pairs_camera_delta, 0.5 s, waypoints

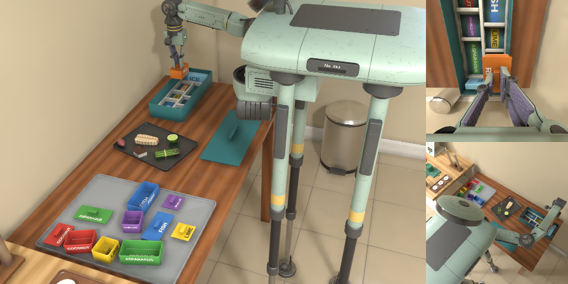R -147 -340 1856, 6 80 60, -93 -18 32, 11. Base. Camera 961, -5 -80 -60

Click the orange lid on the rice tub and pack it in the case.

position x=+12 y=+50 z=+41 rotation rx=-0.4 ry=+0.0 rz=+0.3 grip=-11 | base forward=+0 left=+0 turn_left=+0.0
